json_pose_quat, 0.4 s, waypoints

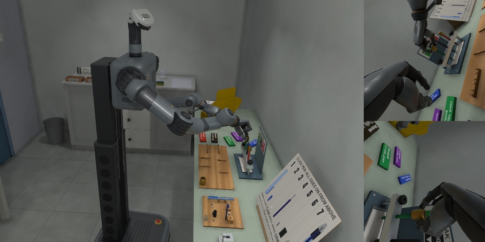R 662 78 158, 56 -7 -82, 34 93 16, 14, tips 16 25 123, 25 66 125, 6 45 63, -14 43 56. L 501 260 148, 51 15 -85, -78 49 -39, 6, tips 17 -31 124, 25 -61 125, 6 -44 75, -13 -41 67. Base. Camera 489 -1420 897, -12 90 -41, 99 15 4
{"right": {"position": [0.662, 0.078, 0.158], "rotation": [0.297, 0.191, 0.935, 0.024], "gripper": 0.014, "thumb": [0.016, 0.025, 0.123], "index": [0.025, 0.066, 0.125], "middle": [0.006, 0.045, 0.063], "ring": [-0.014, 0.043, 0.056]}, "left": {"position": [0.501, 0.260, 0.148], "rotation": [0.267, -0.501, 0.820, -0.075], "gripper": 0.006, "thumb": [0.017, -0.031, 0.124], "index": [0.025, -0.061, 0.125], "middle": [0.006, -0.044, 0.075], "ring": [-0.013, -0.041, 0.067]}, "base": [0.000, 0.000, 0.000]}

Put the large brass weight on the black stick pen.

{"right": {"position": [0.662, 0.077, 0.160], "gripper": 0.019, "thumb": [0.017, 0.022, 0.123], "index": [0.025, 0.070, 0.125], "middle": [0.006, 0.044, 0.074], "ring": [-0.013, 0.040, 0.065]}, "left": {"position": [0.502, 0.259, 0.148], "index": [0.024, -0.061, 0.125], "middle": [0.006, -0.044, 0.074]}}
